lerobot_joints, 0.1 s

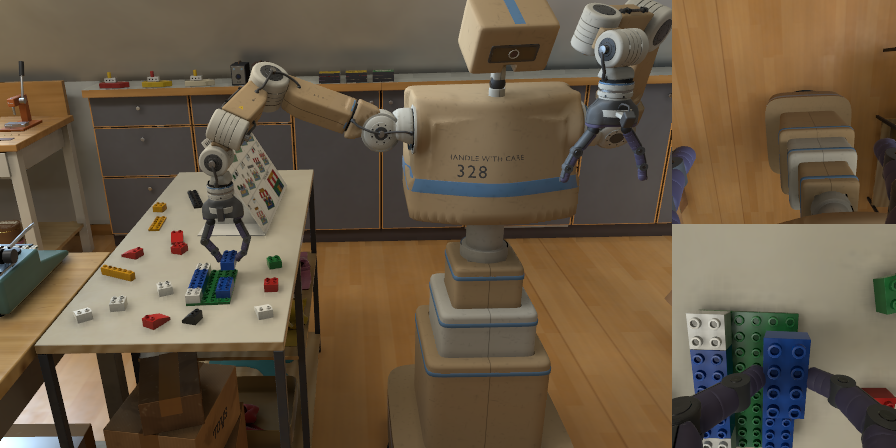R joints 8 116 -28 90 -68 26 -5, 230 -646 62, -1 1 -100, -5 100 1, 25, tips 0 -20 146, 0 21 146. L joints 155 -1 -129 77 -73 67 -114, 389 128 292, 0 0 -100, 0 -100 0, 126, tips 0 75 146, 0 -74 147. Torso joints 373. Base. Camera 1535 -359 666, -93 -2 -38, -1 100 -3
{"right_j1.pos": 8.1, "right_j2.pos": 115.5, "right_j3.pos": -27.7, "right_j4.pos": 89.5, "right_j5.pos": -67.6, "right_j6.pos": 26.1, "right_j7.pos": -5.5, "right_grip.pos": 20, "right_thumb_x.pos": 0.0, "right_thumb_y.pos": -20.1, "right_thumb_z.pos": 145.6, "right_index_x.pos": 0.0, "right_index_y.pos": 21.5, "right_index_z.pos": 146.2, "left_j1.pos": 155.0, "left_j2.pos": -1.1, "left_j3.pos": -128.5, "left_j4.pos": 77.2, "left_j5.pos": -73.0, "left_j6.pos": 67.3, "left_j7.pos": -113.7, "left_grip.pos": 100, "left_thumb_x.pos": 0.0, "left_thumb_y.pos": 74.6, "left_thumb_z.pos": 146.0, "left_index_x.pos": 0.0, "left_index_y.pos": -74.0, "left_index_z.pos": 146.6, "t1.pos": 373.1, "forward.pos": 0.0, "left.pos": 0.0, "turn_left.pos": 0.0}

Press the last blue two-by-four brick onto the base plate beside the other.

{"right_j1.pos": 6.3, "right_j2.pos": 114.6, "right_j3.pos": -26.4, "right_j4.pos": 88.5, "right_j5.pos": -66.9, "right_j6.pos": 25.0, "right_j7.pos": -5.4, "right_grip.pos": 8, "right_thumb_x.pos": 0.0, "right_thumb_y.pos": 2.5, "right_thumb_z.pos": 135.4, "right_index_x.pos": 0.0, "right_index_y.pos": -13.3, "right_index_z.pos": 129.3, "left_j1.pos": 155.0, "left_j2.pos": -1.0, "left_j3.pos": -128.6, "left_j4.pos": 77.2, "left_j5.pos": -73.0, "left_j6.pos": 67.4, "left_j7.pos": -113.8, "left_grip.pos": 100, "left_thumb_x.pos": 0.0, "left_thumb_y.pos": 74.6, "left_thumb_z.pos": 146.0, "left_index_x.pos": 0.0, "left_index_y.pos": -74.0, "left_index_z.pos": 146.6, "t1.pos": 373.2, "forward.pos": 0.0, "left.pos": 0.0, "turn_left.pos": 0.0}
